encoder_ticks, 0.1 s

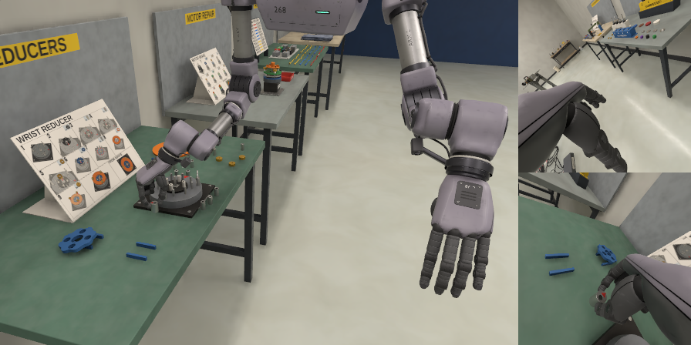R joints -10 -2 84 -34 -50 58, 396 -320 85, 0 0 -100, 74 -68 0, 8, tips 14 30 124, 22 61 125, 5 44 67, -12 41 59, -27 38 54. L joints 22 23 86 23 -72 -2, 593 425 300, 0 0 -100, -100 0 0, 96, tips 15 12 123, 26 -105 124, 5 -106 125, -16 -106 122, -40 -102 103. Torso joints 732. Base. Camera 1140 360 692, -81 -36 -46, -42 91 3
1935,2022,3009,1659,1474,2710,8,14,30,124,22,61,125,5,44,67,-12,41,59,-27,38,54,2303,2310,3029,2315,1230,2030,96,15,12,123,26,-105,124,5,-106,125,-16,-106,122,-40,-102,103,732,0,0,2048

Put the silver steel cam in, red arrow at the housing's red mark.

1918,2006,3058,1619,1391,2796,0,16,40,121,21,50,121,5,44,64,-12,42,56,-27,39,52,2303,2309,3029,2314,1230,2030,96,15,12,123,26,-105,124,5,-106,125,-16,-106,122,-40,-102,103,732,0,0,2048
